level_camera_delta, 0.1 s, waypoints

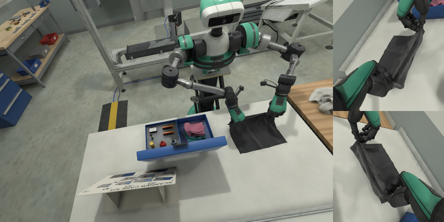R 300 833 526, -12 99 13, 63 17 -76, 0, tips 14 38 124, 21 50 125, 4 49 126, -13 47 121, -27 49 109. L 514 833 564, 6 99 16, 33 -17 93, 0, tips 16 -40 123, 21 -54 125, 4 -55 125, -12 -51 121, -28 -52 109. Base. Camera 1781, -11 78 61, 99 14 0

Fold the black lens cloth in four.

R498506513503500503500t502514495i499490497m500495497r500500500l500500500 L498506512504500498500t501491497i500506498m500503499r500500500l500500500 B500500500
